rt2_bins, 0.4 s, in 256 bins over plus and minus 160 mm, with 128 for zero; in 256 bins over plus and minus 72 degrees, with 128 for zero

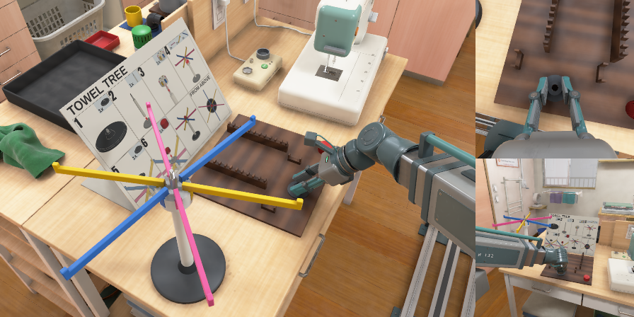R 540 -280 35, 62 17 -77, 27 -96 0, 26. Camera 360 331 808, 33 -58 -74, -87 -50 0

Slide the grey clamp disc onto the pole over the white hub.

0 128 128 142 128 128 128 255
